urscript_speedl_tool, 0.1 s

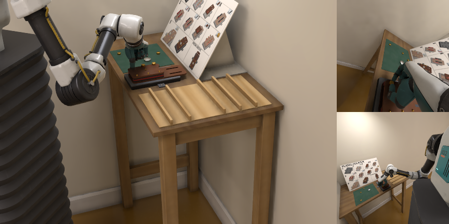R -155 812 1745, 0 100 0, 2 0 100, 2, tips 17 34 106, 18 57 108, 7 44 66, -10 41 59, -21 40 54. Base. Camera 851, -2 50 87, 100 4 0

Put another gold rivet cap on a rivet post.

speedl(in_tool([0.000, 0.000, 0.000, 0.00, 0.00, 0.00]), a=5)
rq_move(243)
set_thumb([0.000, -0.025, 0.005])
set_index([0.000, 0.020, 0.001])
set_middle([0.000, 0.000, 0.000])
set_ring([0.000, 0.000, 0.000])
set_little([0.000, 0.000, 0.000])
set_base([0.000, 0.000, 0.00])
